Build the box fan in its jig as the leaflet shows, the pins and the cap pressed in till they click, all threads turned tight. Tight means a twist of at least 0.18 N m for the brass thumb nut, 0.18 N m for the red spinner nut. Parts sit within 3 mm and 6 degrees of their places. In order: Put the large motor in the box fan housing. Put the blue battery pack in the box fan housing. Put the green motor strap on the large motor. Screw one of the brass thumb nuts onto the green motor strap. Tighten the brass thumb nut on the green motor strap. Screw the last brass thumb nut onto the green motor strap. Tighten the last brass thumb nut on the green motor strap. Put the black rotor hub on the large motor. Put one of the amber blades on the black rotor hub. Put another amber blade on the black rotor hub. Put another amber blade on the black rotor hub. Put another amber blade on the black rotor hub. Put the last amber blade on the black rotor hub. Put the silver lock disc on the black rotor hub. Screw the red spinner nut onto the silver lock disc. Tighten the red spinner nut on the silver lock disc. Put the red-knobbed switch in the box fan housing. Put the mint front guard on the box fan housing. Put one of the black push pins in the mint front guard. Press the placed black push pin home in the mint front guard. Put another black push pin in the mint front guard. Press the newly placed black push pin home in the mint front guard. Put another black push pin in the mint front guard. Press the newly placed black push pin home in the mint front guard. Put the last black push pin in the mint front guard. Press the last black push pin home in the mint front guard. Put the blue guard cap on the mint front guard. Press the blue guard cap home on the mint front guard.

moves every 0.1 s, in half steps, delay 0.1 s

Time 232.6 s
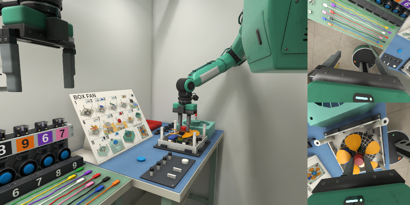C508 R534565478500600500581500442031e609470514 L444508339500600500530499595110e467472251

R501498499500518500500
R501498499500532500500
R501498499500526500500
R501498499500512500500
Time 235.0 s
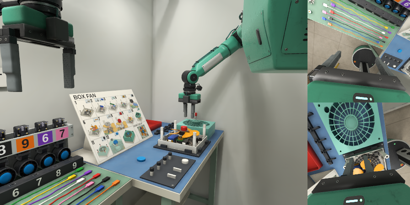C508 R545555507503600508581502441030e616444515 L444508339500600501530499595110e467472251

R547498608509482495500
R547498608509482495500
R547498608509484495500
R547496608509484495500
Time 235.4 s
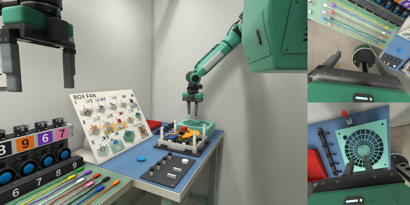C508 R555555530505599514588503452030e617435514 L444508339500600501530499595110e467472251

R546498607509484495500
R542496597509484495500
R537498585509486495500
R528496564506490495500
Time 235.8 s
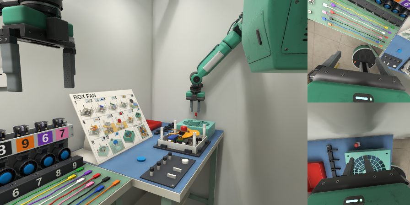C508 R564554551507598520592501462030e618432513 L444508339500600500530499595110e467472251

R521498543504494496500
R512496522
R505498509501498499500
R503496500
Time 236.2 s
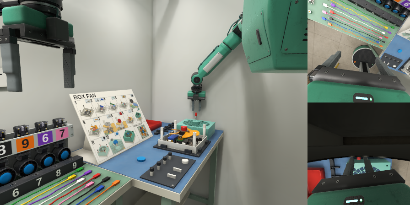C508 R567555560508597523594500466030e617433513 L444508339500600500530499595110e467472251

hold
hold
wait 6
R500504500
R500512500
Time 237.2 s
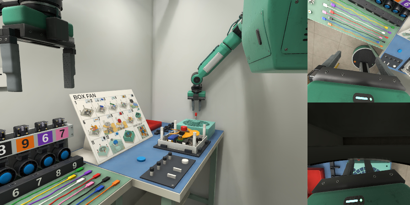C508 R567554560508597523594500466030e617433513 L444508339500600500530499595110e467472251

R500526500
R500534500
R500530497
R501518499501500501500
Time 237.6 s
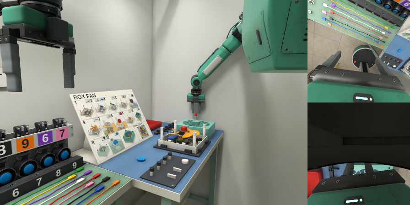C508 R567560561508597523594500466030e617438514 L444508339500600500530499595110e467472251

R503506497
hold
hold
hold
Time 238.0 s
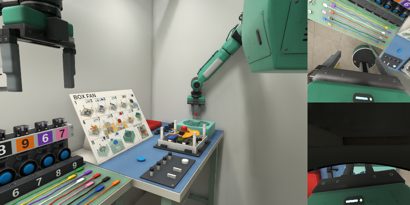C508 R567562561508597523594500466030e617440514 L444508339500600500530499595110e467472251

R500498497500500500470
hold
hold
hold
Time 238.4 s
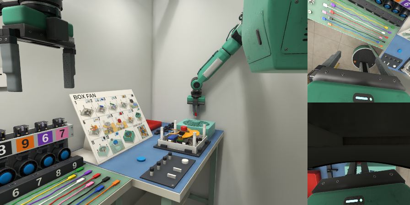C508 R567562560508597523594500466013e617440514 L444508339500600500530499595110e467472251

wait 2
R501488499
R501474499
R502452496
R501434489
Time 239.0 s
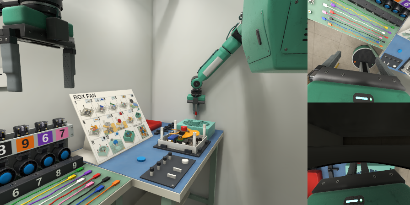C508 R567559561508597523594500466012e617439514 L444508340500600500530499595110e467472251

R497418470500502500500e516436485
R494412449
R489414423500504500500
R487428403499506499500
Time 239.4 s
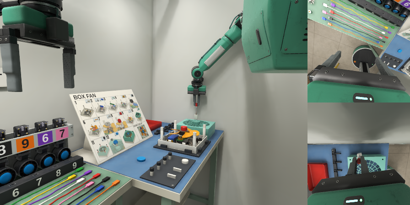C508 R566543553508597524594501465012e619425511 L444508339500600500530499595110e467472251

R485448386497508500500
R483468377499508501500
R480484375500506500500
R480494375500506500500
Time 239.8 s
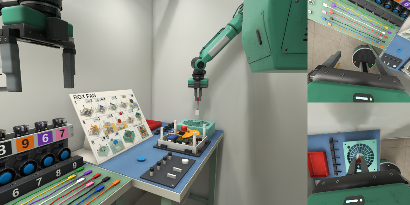C508 R562534530509597523592501460012e621414507 L444508339500600500530499595110e467472251

R483498375499508499500
R482498376500508500500
R483498380500506500500
R484498385499506501500
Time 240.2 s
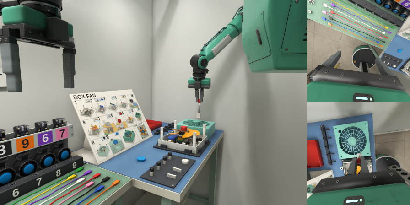C508 R558534505510597523590501456012e621418509 L444508339500600500530499595110e467472251

R487498403497506500500
R491498425500504500500
R494500452500502500500
R498502472
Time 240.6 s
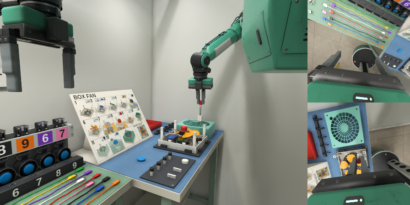C508 R555534486511597522588501453012e619430512 L444508339500600500530499595110e467472251

R501510489
R500520494
R500538497
R501554499
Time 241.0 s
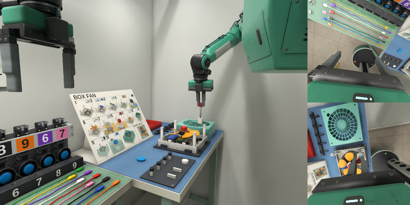C508 R555537484511597521588500453012e617435514 L444508339500600501530499595110e467472251

R503564500
R501562499
R503550497
R503534497
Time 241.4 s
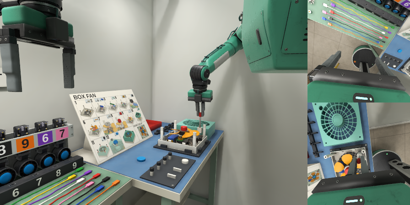C508 R555550485511597521588500453012e616446515 L444508339500600500530499595110e467472251

R500518497
hold
R501500499
hold
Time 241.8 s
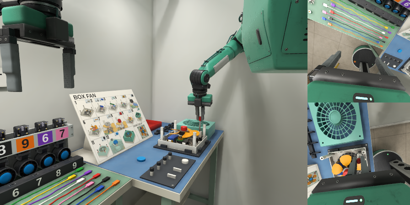C508 R555554485511597521588500453012e615451515 L444508339500600501530499595110e467472251

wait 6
R502500496500504500500
R502502496500508500500
R500504497
R501506499
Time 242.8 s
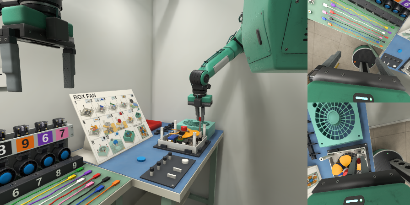C508 R555554484512597521586500450012e615451515 L444508339500600501530499595110e467472251

R501510499500502500500
R501510499
R501512499
R501514499
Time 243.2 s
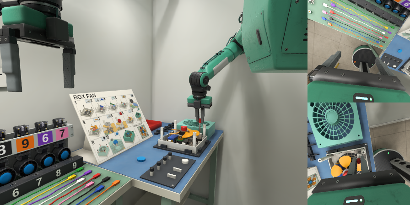C508 R555556484512597521586500449012e615453515 L444508339500600501530499595110e467472251

R502518496
R502514496
R500508497
hold
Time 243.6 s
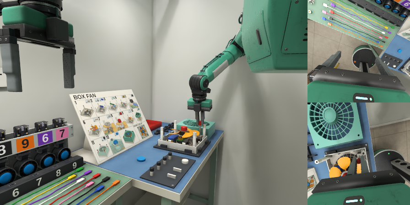C508 R555560484513597521586500449012e614456515 L444508339500600500530499595110e467472251

hold
R500498497499500501511
hold
hold
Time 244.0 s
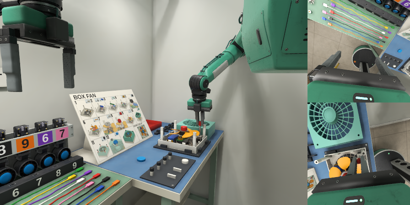C508 R555560484512597521586500449022e614457515 L444508339500600500530499595110e467472251

hold
hold
R503488497
R503478497
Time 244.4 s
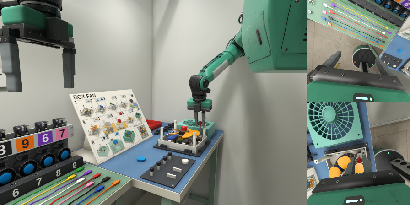C508 R555560484512597520586500449023e614456515 L444508339500600501530499595110e467472251

R501466499
R501462501500496500539
R502470509499486499500
R503482519494472497500
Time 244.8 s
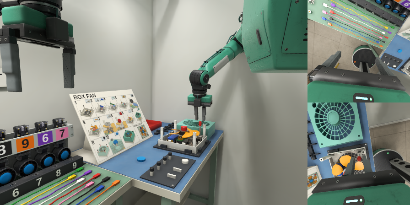C508 R555553485512597521587500451036e615451515 L444508339500600501530499595110e467472251

R505492536489452494500
R507496553486432491500
R511500566483418491500
R511500571482408492500
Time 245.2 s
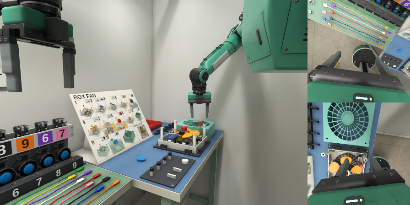C508 R556552493510598517599492487062e616441515 L444508339500600501530499595110e467472251

R509498573482404495500
R509498573483402496500
R509504573486404497500
R511514571487406498500
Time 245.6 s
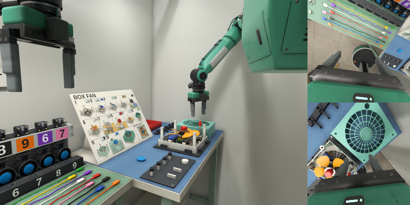C508 R558552509505599509584491553062e616429513 L444508339500600501530499595110e467472251

R510528567487408501500
R508536563489412502500
R508534550491430502500
R507526537496448501500
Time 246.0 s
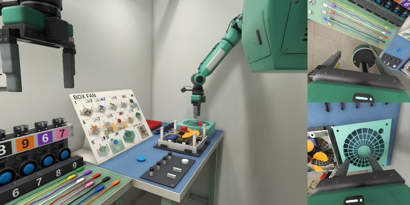C508 R559558523501600502536498593062e615429513 L444508339500600501530499595110e467472251

R505516520499468501500
R503506506500484500500
R501500499500494500500
R501498499
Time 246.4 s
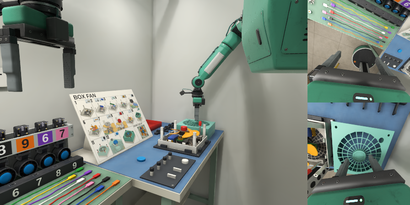C508 R560562527501600500517500598062e615433514 L444508339500600500530499595110e467472251

hold
hold
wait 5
R501502499
R501508499
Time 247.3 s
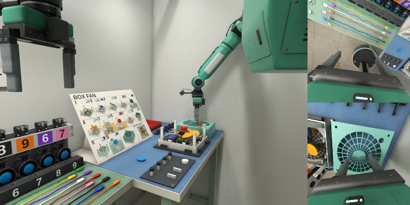C508 R560562527501600500517500599062e615433514 L444508339500600500530499595110e467472251

R501520499
R501526501
R501522499
R501512499
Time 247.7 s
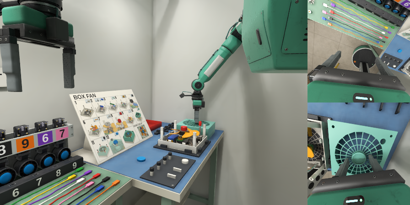C508 R560566527501600500517500599062e615437514 L444508339500600500530499595110e467472251

R500506497
hold
hold
R501496499501500501460
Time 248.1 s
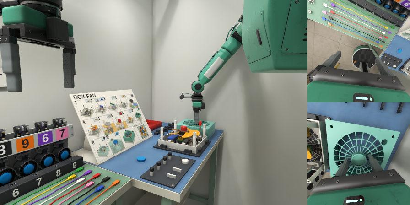C508 R560568527501600500517500599062e615440515 L444508339500600500530499595110e467472251

R501496499501500501460
R501496499500500500460
R501498499500500500490
R501498499500500500490
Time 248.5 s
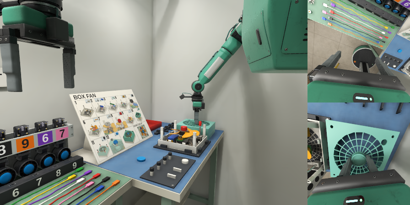C508 R560568528500600500517500599045e615439515 L444508339500600500530499595110e467472251

R502498496500500500490
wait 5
R501488499
R501476499
R501456499
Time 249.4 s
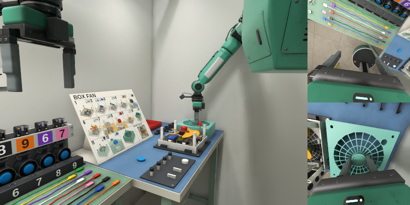C508 R560568527500600500517500599046e615439515 L444508339500600500530499595110e467472251

R502440496
R501422499
R502414496
R499412493500504500500
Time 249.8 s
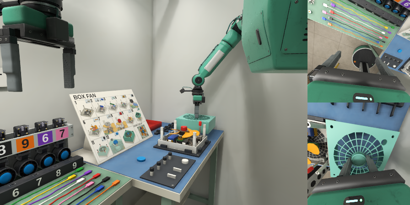C508 R560557527500600500517500599046e615428513 L444508339500600500530499595110e467472251

R495416486500512500500
R486428470500528500500
R475442449500544500500
R465462429500562500500
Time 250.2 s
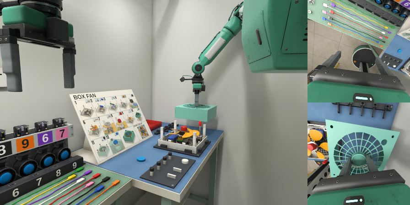C508 R558540525500600501527499596046e616414509 L444508339500600500530499595110e467472251

R457478414500574500500
R451490404499584501500
R449496400499590501500
R449498400499590501500
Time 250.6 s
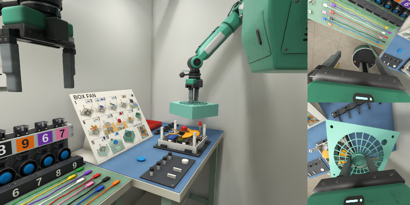C508 R550535508501600501570499571046e614413509 L444508339500600500530499595110e467472251

R449498400500590500500
R453496407500584500500
R459498416499576501500
R468502435499560501500
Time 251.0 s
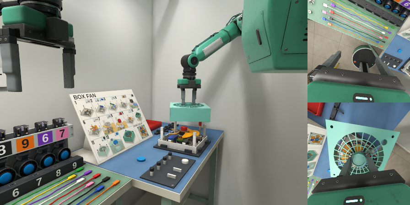C508 R539535488501600501599499516046e614432514 L444508339500600500530499595110e467472251

R475504452499542501500
R487502471500524500500
R496502484500512500500
R500500494
